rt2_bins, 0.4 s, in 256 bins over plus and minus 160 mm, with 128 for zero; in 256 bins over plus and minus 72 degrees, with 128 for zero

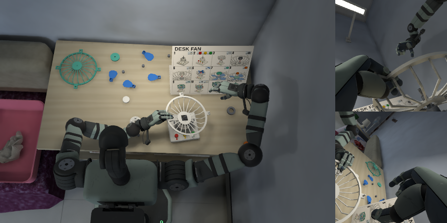R 436 -392 350, 13 36 -92, 33 86 38, 35, tips 12 7 105, 13 72 105, 5 37 63, -9 33 56. L 385 -200 189, 26 -95 -20, -20 15 -97, 0, tips 13 -44 100, 19 -38 104, 4 -31 100, -8 -36 47. Base. Camera -136 -117 1580, 37 -4 -93, 1 -100 5

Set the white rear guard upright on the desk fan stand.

0 128 128 128 128 128 128 145 128 128 128 128 128 128 128 128 128 128 128 128 128 128 125 128 128 128 255 128 128 128 128 128 128 128 128 128 128 128 128 128 128 128
